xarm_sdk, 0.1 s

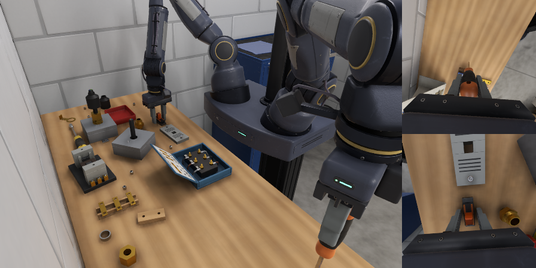R 317 -295 865, 0 0 -100, 100 6 0, 36. L 487 539 1144, 0 0 -100, -98 -21 0, 33. Base. Camera 762 628 1425, -49 -69 -53, -81 58 0
right.set_servo_cartesian([316.6, -294.7, 864.9, 179.9, 0.0, 93.3])
right.set_gripper_position(276)
left.set_servo_cartesian([487.4, 538.7, 1143.9, -180.0, -0.1, -78.1])
left.set_gripper_position(251)
base.move(0.0, 0.0, 0.0)

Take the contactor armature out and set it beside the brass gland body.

right.set_servo_cartesian([316.8, -294.2, 893.4, 179.9, 0.0, 93.3])
left.set_servo_cartesian([487.7, 538.5, 1144.2, -180.0, -0.1, -78.1])
left.set_gripper_position(1)
base.move(0.0, 0.1, 0.0)
